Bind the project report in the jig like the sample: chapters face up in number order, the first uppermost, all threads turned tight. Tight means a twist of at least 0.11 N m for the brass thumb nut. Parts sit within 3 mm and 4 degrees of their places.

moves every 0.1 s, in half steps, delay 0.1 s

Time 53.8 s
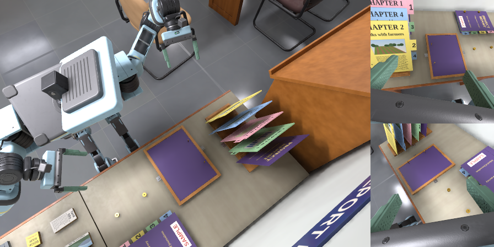C565 R411703300574565515518502402110e321715257 L494691407526567430405504468110e454713489

hold
R500494500 L500494500
R498480501e507488502 L498480501e493480503
R497462503499500498500e511476504 L497464503499500498500e491464505
R498450504e512466506 L498454504e495456507
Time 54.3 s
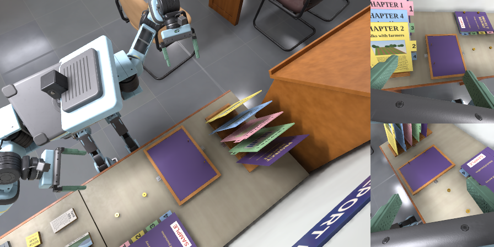C565 R411699300574565515518502402110e322714257 L494688407526566430405504468110e454711489

R501454502e505460506 L500454503e498454507
R500458500e498462507 L501460502e498456507
R499464498e496466508 L500464500e498460507
R498462501e498464510 L497462500e498460507
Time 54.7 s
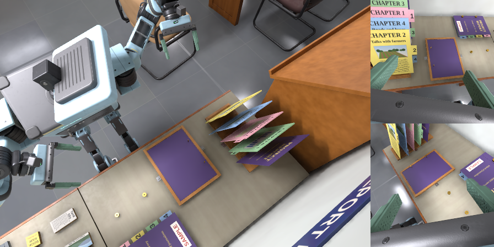C565 R411689301575565514518501402110e323705259 L494678408527566430405504468110e453701490

R500466500e498466510 L500466500e498460510
R502466499e496466511 L502464499e498456510
R503472497e493470511 L502470496e496456511
R502488496501500502500e490484510 L503486495501500502500e494462512
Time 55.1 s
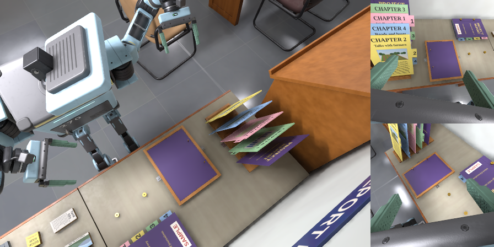C565 R411681301575565514518501402110e322698261 L494670408527566430405504468110e453691492

R502502496
L502502499
hold
hold
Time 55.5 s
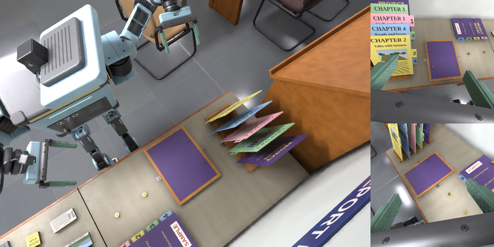C565 R411681300574566515518502402110e321697262 L494670407526567430405504468110e452686493

hold
hold
B500503501
B501507502
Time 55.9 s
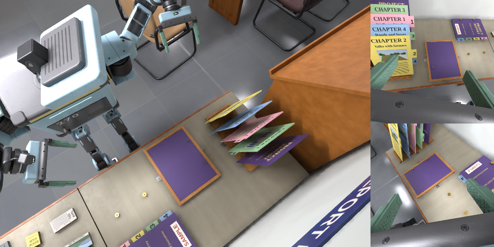C565 R411681300574565515518502402110e321696262 L494669407526567430405504468110e452687493

B502510503
B502513503
L502500499 B503516504
B503519505
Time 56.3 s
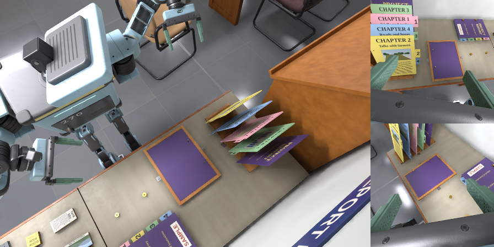C565 R416681303574565515519502402110e325696264 L498669410527567430406504467110e455687496

B504522506
B504525507
B504527507
B504529508
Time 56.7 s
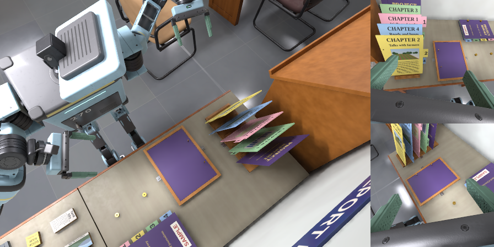C565 R427681308574565517520502402110e336696267 L507669417528567431406504465110e462686501

B505532509
B506534509
B506535509
B506536510
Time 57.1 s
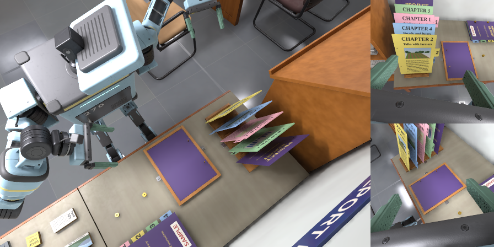C565 R442681315573565519523502403110e352696272 L519669427530567432407504463110e472686509

B506537510
B506538510
B506539511
B506539511
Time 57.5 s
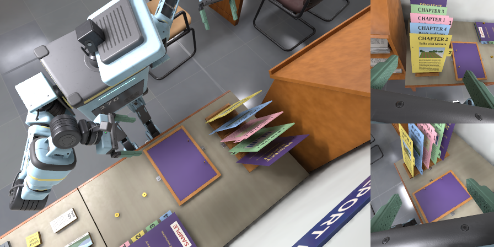C565 R460681325573565521526502403110e371696278 L533669438532567433408504460110e483686519

B506539511
B506539510
B506539510
B506537510
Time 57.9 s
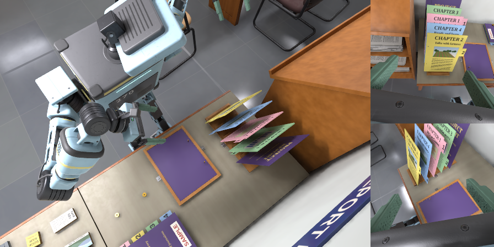C565 R478681335572565523529502404110e390696286 L547669451534567434410504457110e494686530

B505536510
B505535509
B505533509
B505531509
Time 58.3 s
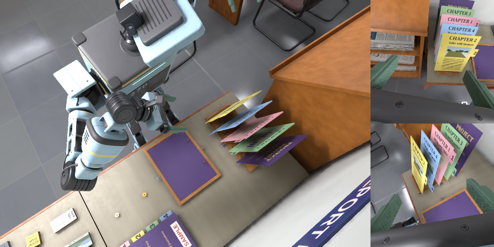C565 R494681345571565525532502405110e408696293 L560669463536566435411504454110e505686541

B505529508
R499500498 B504526507
B504524506
B504521506
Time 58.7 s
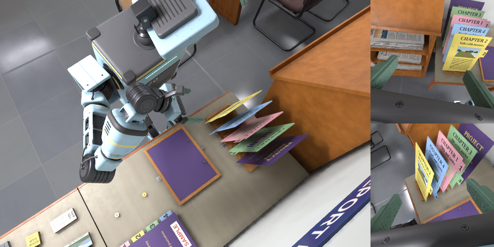C565 R506681353571566527534502406110e422696300 L570669473538567436412504452110e513686549

B503518505
B502515504
B502512503
B502509503
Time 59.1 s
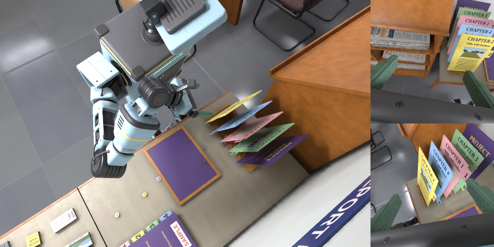C565 R514681358570566528535502407110e431696304 L576669479539567436413504451110e518686555

B501506502
hold
hold
hold
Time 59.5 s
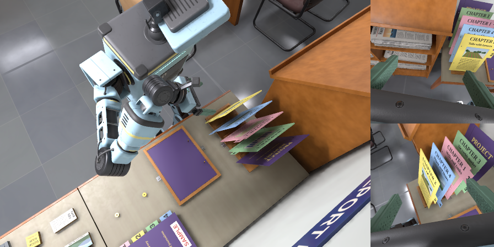C565 R516681360570566528536502407110e434696305 L577669480539567436413504451110e520686557

hold
hold
hold
hold
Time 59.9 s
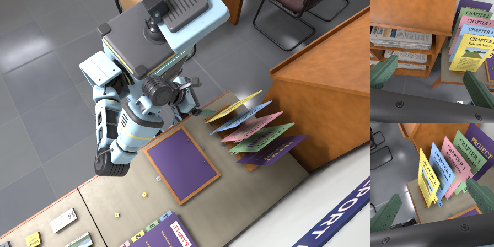C565 R516681360570565528536502407110e434696305 L577669480539567436413504451110e519686557

hold
R506526495506498495488 L498504478497508503500
R514554491515498490475 L498512456494518505500
R520578486523498484500 L496520426489532509500
R521590485526496481486 L490522402483542511500
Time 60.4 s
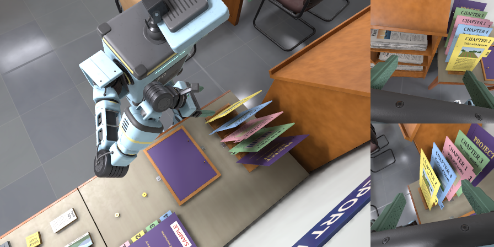C565 R517687359572561532537506407087e431703305 L576670476533566432410501456110e523687556

R523598484528496480500 L479524386482548512500
R523596484528496480488 L469522379484552513500
R522596482528496480500 L453516379487554513500
R522598482528494480487 L441512380490552510500
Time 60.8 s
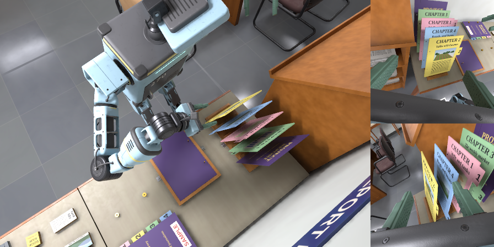C565 R522706356578542545541519411061e419727309 L572675452501559419401489491110e542690551

R519598482528494480500 L432510385493548508500
R519596482528496480488 L427510392498546507500
R520596484528496480500 L423514395504542502500
R520590484525496480500 L422518401509536495500e608522348
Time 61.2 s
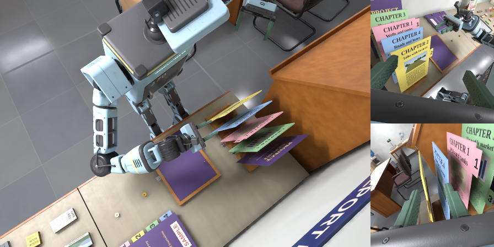C565 R526727352581519555548531418036e410747320 L558678427467554423406483528110e569692532

R514572486520498484500 L425522404512528493500e583506348
R508546491514498489500 L430526407515518490500
R503522497 L436536405517510486500
L441542401516504482500
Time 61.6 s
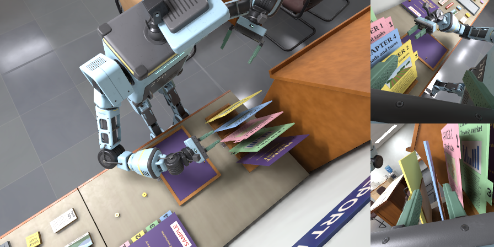C565 R529743349581501558554537425036e411761332 L543683406455563437413484546110e588695499

R500502500 L442546403513498481500
L441548409509492480500
L439546415505490478500e486464388
L437544422501492479500e477462395
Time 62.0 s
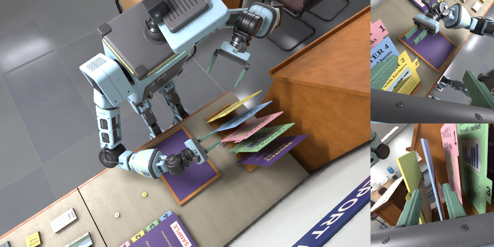C565 R530744349581500559554537425036e412762333 L530692385465575444411491544110e591690468

L438542424499492480500
L442540429500490482500
L455528444500492484500
L471520464500496490500
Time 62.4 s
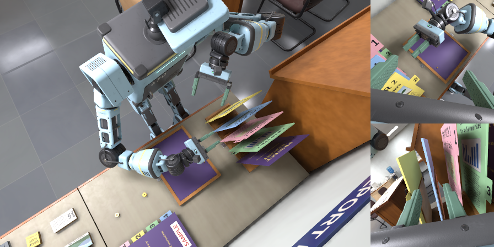C565 R529744349581500559554537425036e412762333 L516701368480580443408505538110e584682445

L489510483499498496500
hold
R500500500 L500500500
hold
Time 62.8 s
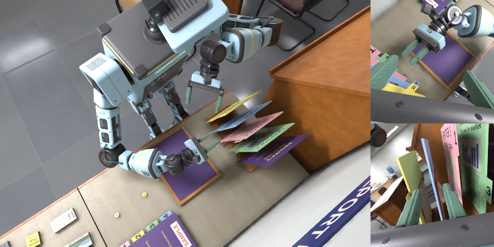C565 R529744349581500559554537425036e412762333 L512704363485580442407509536110e581680438

hold
hold
R518504516
R539506535
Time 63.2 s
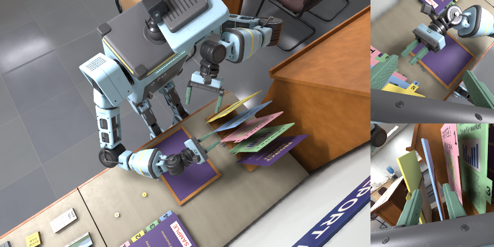C565 R529744349581500559554537425036e411762333 L512704363485580442407509536110e581680438

R552506545
R556508547
R558508546
R554502541500500500500
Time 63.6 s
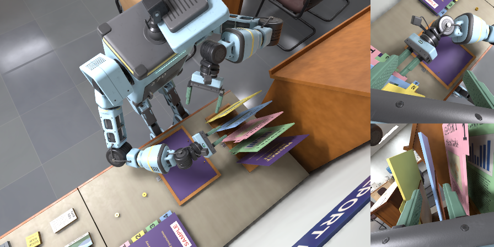C565 R539745358581500559554537425036e420763335 L512704363485580442407509536110e581681438

R545502533
R535500523
R519500513
hold
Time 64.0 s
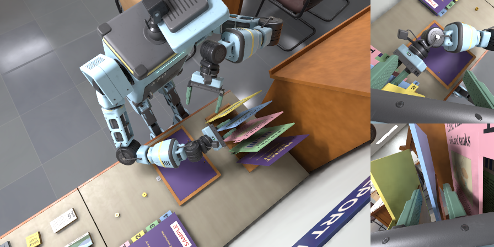C565 R549746366581500559555537425036e430764337 L512704363485580442407509536110e581680438

hold
R499500498500500500464
hold
hold
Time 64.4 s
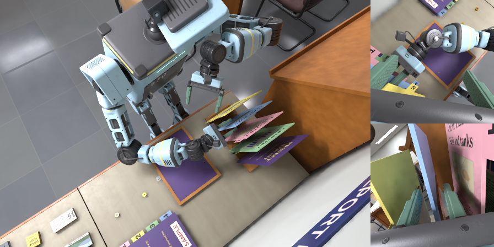C565 R550746366581500559555537425032e431764337 L512704363485580442407509536110e581681438

hold
hold
hold
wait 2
R488482492
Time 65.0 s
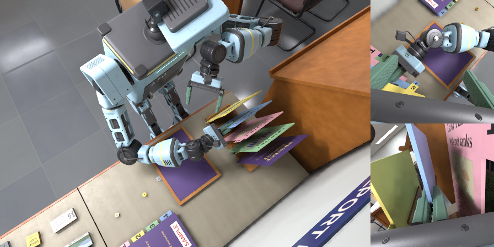C565 R550746366581500559554537425005e431764337 L512704363485580442407509536110e581681438

R472464479
R450452458502500499500
R431458443
R418468437
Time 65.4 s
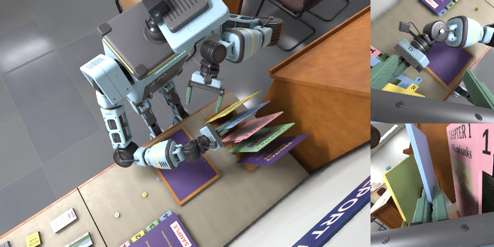C565 R544740361581501559554538425005e426761333 L512704363485580442407509536110e581681438

R416478437
R414486436
R414490436
R414492436
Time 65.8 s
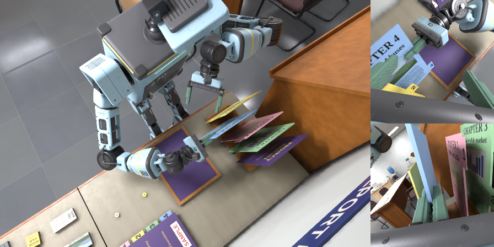C565 R526735347581501559554538425005e409757329 L512704363485580442407509536110e581681438

R413494434
R413496434
R417498436504500502500
R436510449514502511500
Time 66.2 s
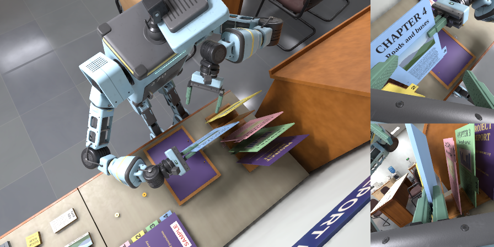C565 R507734333581501559554538425005e394753329 L512704363485580442407509536110e581681438

R458522462522504521500
R473528473526506525500
R478528476526506525500
R481528480526506525500
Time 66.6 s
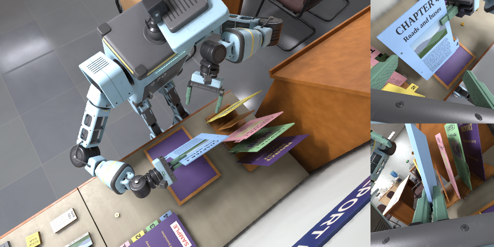C565 R497738324582504557546555430005e385748329 L512704363485580442407509536110e581681438

R481530480527506527500
R481532480527506527500
R481532480526504525500
R481534480527504524500
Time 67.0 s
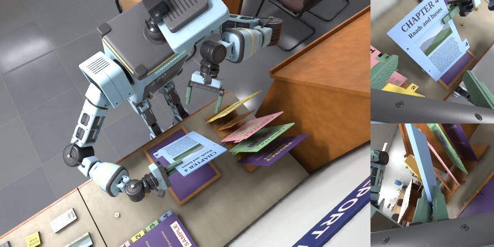C565 R492744319583511555529575441005e380743328 L512704363485580442407509536110e581681438

R481536480526506525500
R481540480526506525500
R481542480526506525500
R481546480527504527500
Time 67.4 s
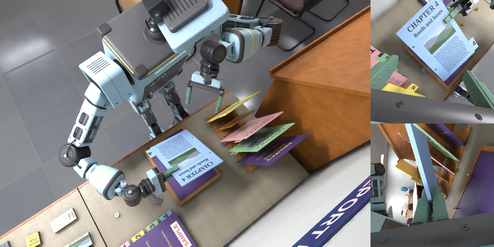C565 R488753315582517555511589456005e378740327 L512704363485580442407509536110e581681438

R479548481527504527500
R479550481526506525500
R482548481525506524500
R485538484519504520500
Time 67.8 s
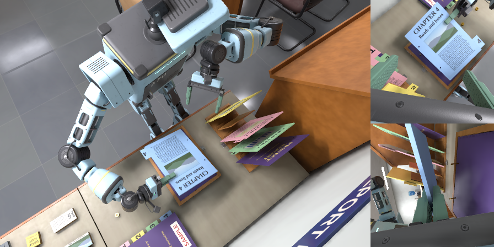C565 R484763310580523555490596475005e379739326 L512704363485580442407509536110e581681438

R490526490513502513500
R495512497508502507500
hold
hold
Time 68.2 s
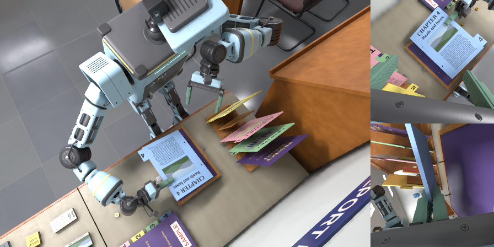C565 R481770308579526556479597485005e380739325 L512704363485580442407509536110e581681438

R506502508
R513506516
R516512523502498499500
R517516525
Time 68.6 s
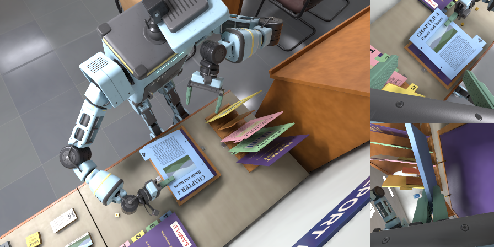C565 R483771310579526556479597485005e380740325 L512704363485580442407509536110e581681438

R515520521
R509520514
R504516505
R501512502503500500500
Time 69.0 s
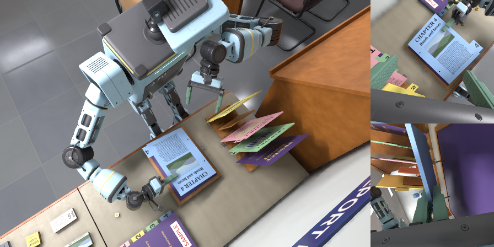C565 R486775314578526557479597485005e381742326 L512704363485580442407509536110e581681438

R500510500
R502508499
R501508502
R498508504
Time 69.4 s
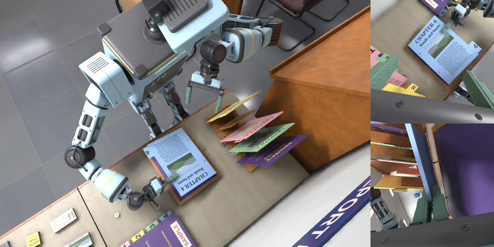C565 R486777314578525557479597486005e382744327 L512704363485580442407509536110e581681438

R498512504
R500514500
R502512499
hold
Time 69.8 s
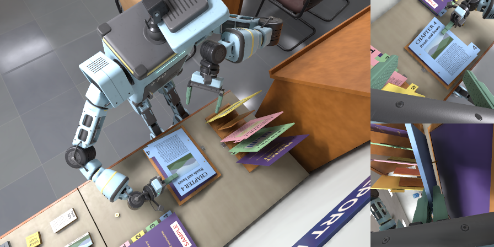C565 R486780314578526557479597485005e383745327 L512704363485580442407509536110e581681438

hold
hold
R500506500
R500512500500500500523
R500510500
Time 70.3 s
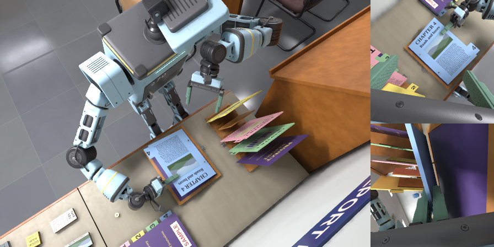C565 R486781314578526557479597485005e383745327 L512704363485580442407509536110e581680438

hold
hold
R500500500500500500513
R499502498493500508500
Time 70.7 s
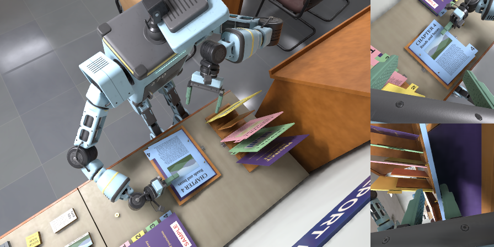C565 R486782314578526557479597485028e384746328 L512704363485580442407509536110e581681438

R496502498488500517520
R493504495483502524500
R493508495479502528521
R492506493480500526500
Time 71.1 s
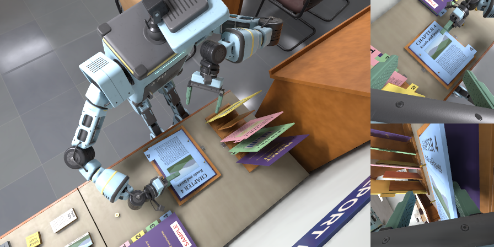C565 R485783314575539554468592478061e382742325 L512704363485580442407509536110e581681438

R488504492483500524503
R481502487490502516500
R471500480
R460498473498500501500
